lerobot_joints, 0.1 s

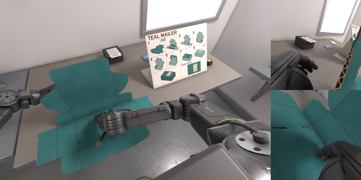R joints 45 30 -80 120 16 -77 61, 411 4 12, 4 1 -100, 91 42 4, 81, tips 13 -12 103, 18 89 104, 3 90 105, -11 91 103, -24 88 86. L joints 54 42 -60 78 124 -48 -5, 563 88 130, -35 -77 -54, -89 45 -7, 58, tips 12 -9 106, 18 -78 106, 3 -81 105, -11 -80 102, -23 -81 90. Torso joints 752. Base. Camera 120 -32 570, 60 -27 -75, -41 -91 0
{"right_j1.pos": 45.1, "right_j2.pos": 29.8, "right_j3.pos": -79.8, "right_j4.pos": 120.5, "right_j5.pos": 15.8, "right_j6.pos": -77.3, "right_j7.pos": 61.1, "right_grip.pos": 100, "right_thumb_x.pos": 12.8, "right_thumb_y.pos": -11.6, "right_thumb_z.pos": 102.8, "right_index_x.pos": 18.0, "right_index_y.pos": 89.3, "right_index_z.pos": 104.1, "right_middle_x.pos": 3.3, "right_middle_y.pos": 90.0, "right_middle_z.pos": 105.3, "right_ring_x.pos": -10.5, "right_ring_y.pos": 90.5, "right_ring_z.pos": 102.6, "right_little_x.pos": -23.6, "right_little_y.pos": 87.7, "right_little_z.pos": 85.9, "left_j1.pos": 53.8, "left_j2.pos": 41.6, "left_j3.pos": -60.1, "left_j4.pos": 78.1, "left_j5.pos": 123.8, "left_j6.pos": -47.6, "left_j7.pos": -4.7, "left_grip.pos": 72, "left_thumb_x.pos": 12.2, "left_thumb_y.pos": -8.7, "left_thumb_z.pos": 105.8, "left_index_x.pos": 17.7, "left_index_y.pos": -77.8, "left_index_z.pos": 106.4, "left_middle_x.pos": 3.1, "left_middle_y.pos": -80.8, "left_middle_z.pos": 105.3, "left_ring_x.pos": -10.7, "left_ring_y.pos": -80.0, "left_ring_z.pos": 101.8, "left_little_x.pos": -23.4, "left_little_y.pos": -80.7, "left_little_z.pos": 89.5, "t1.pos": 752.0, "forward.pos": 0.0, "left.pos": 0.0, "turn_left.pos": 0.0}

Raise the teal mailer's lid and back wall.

{"right_j1.pos": 44.7, "right_j2.pos": 29.4, "right_j3.pos": -80.2, "right_j4.pos": 118.3, "right_j5.pos": 17.2, "right_j6.pos": -76.0, "right_j7.pos": 60.4, "right_grip.pos": 92, "right_thumb_x.pos": 14.8, "right_thumb_y.pos": -6.6, "right_thumb_z.pos": 104.8, "right_index_x.pos": 18.0, "right_index_y.pos": 89.4, "right_index_z.pos": 104.5, "right_middle_x.pos": 5.8, "right_middle_y.pos": 88.5, "right_middle_z.pos": 107.1, "right_ring_x.pos": -10.5, "right_ring_y.pos": 90.5, "right_ring_z.pos": 102.6, "right_little_x.pos": -23.6, "right_little_y.pos": 87.8, "right_little_z.pos": 86.0, "left_j1.pos": 53.6, "left_j2.pos": 35.3, "left_j3.pos": -57.5, "left_j4.pos": 64.9, "left_j5.pos": 126.9, "left_j6.pos": -48.4, "left_j7.pos": -5.0, "left_grip.pos": 29, "left_thumb_x.pos": 14.2, "left_thumb_y.pos": -36.7, "left_thumb_z.pos": 99.8, "left_index_x.pos": 16.7, "left_index_y.pos": -61.8, "left_index_z.pos": 105.4, "left_middle_x.pos": 3.1, "left_middle_y.pos": -70.8, "left_middle_z.pos": 104.3, "left_ring_x.pos": -10.7, "left_ring_y.pos": -77.2, "left_ring_z.pos": 101.8, "left_little_x.pos": -23.2, "left_little_y.pos": -78.2, "left_little_z.pos": 90.3, "t1.pos": 750.9, "forward.pos": 0.1, "left.pos": -0.1, "turn_left.pos": 0.0}
